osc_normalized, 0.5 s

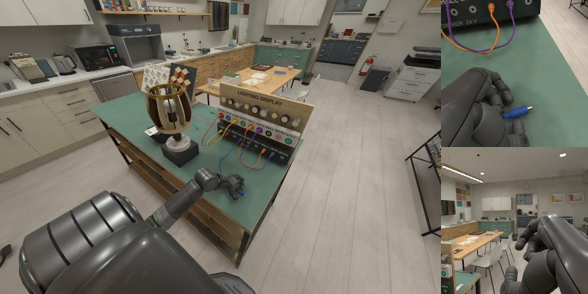R 290 -414 472, 51 71 -48, 78 -14 62, 15, tips 17 26 106, 17 68 108, 7 44 74, -10 40 66, -22 39 60. L 409 200 5, 8 -49 -87, -99 -16 0, 15, tips 18 -26 107, 17 -68 108, 7 -44 74, -10 -41 66, -21 -39 60. Base. Head 37 41. Camera 58 49 613, 60 46 -66, 60 -80 0

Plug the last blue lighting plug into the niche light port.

[-0.002, 0.000, 0.000, 0.000, 0.000, 0.000, 0.69, 0.000, 0.000, 0.000, 0.000, 0.000, 0.000, 0.000, 0.000, 0.000, 0.000, 0.000, 0.000, 0.000, 0.000, 0.000, 0.003, -0.003, -0.041, 0.000, 0.000, 0.000, 0.71, -0.005, -0.015, -0.002, 0.003, 0.014, -0.001, 0.000, 0.000, 0.000, 0.000, 0.000, 0.000, 0.000, 0.000, 0.000, 0.000, 0.000, 0.000, 0.000, 0.000]
